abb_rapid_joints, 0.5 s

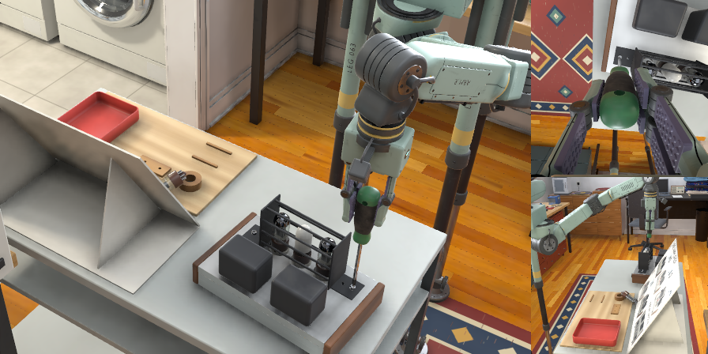R joints -51 112 72 70 74 114 -27, 765 125 230, 0 0 -100, 2 -100 0, 31. Torso joints 608. Base. Camera 1631 356 1037, -69 -32 -65, -45 89 4
MoveAbsJ [-51.4,112.3,71.8,70.1,73.5,113.7,-26.6], vmax, fine, tool0;
g_MoveTo 31.1;
Set_torso [608.2];
Set_base [0.0,0.0,0.0];

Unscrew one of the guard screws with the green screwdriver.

MoveAbsJ [-51.1,111.5,70.8,70.5,74.5,114.4,39.7], vmax, fine, tool0;
g_MoveTo 18.8;
Set_base [0.0,0.2,0.0];
